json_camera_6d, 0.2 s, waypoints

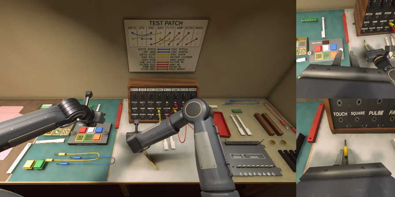R -72 218 841, -7 4 100, 99 -7 7, 13. L -242 105 672, 9 28 95, 98 12 -13, 24. Base. Head 0 42. Camera 746, 0 -74 -67
{"right": {"position": [-0.072, 0.218, 0.841], "rotation": [-0.075, -0.996, 0.038, 0.995, -0.072, 0.070], "gripper": 0.013}, "left": {"position": [-0.242, 0.105, 0.672], "rotation": [0.151, -0.951, 0.269, 0.984, 0.120, -0.128], "gripper": 0.024}, "base": [0.000, 0.000, 0.000], "head": [-0.002, 0.733]}

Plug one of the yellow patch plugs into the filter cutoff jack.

{"right": {"position": [-0.072, 0.221, 0.843], "rotation": [-0.072, -0.996, 0.047, 0.995, -0.068, 0.076], "gripper": 0.000}, "left": {"position": [-0.243, 0.105, 0.672], "rotation": [0.151, -0.951, 0.269, 0.984, 0.120, -0.129], "gripper": 0.024}, "base": [0.000, 0.000, 0.000], "head": [-0.004, 0.733]}
